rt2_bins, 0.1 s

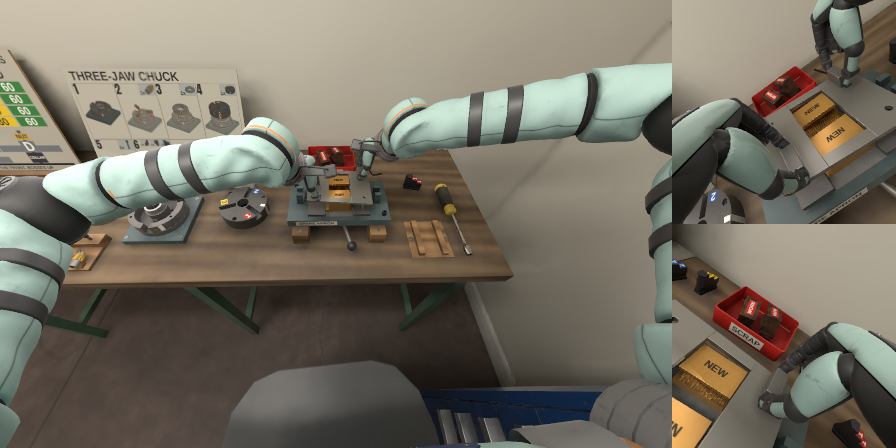R 583 -114 122, 2 26 -97, 100 -7 0, 13, tips 13 21 104, 12 56 105, 5 38 53. L 514 -6 133, -1 -26 -97, -100 7 0, 13, tips 13 -21 104, 12 -56 105, 6 -38 53. Base. Camera 158 -9 489, 59 -7 -81, -9 -100 1

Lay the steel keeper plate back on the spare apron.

0 129 129 128 128 128 128 255 128 128 128 128 128 128 128 128 128 128 130 127 128 128 128 255 128 128 128 128 128 128 128 128 128 128 128 128
